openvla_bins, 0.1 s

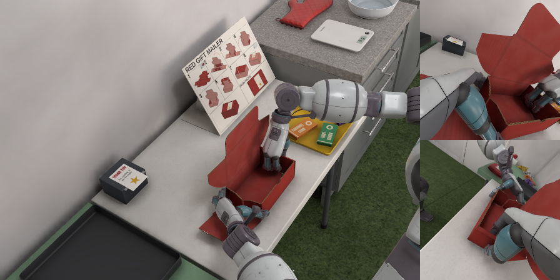R 239 86 1760, 15 64 76, -56 68 -46, 3, tips 22 44 152, 29 67 153, 6 67 152. L 114 207 1652, 52 -11 85, 82 35 -46, 119, tips 21 21 147, 31 -136 148, 6 -135 151. Base. Camera 1338, -8 -72 -69

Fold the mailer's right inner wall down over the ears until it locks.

128 129 129 128 128 128 0 128 128 128 128 128 128 128 128 128 128 128 128 128 128 128 255 128 128 128 128 128 128 128 128 128 128 128 128
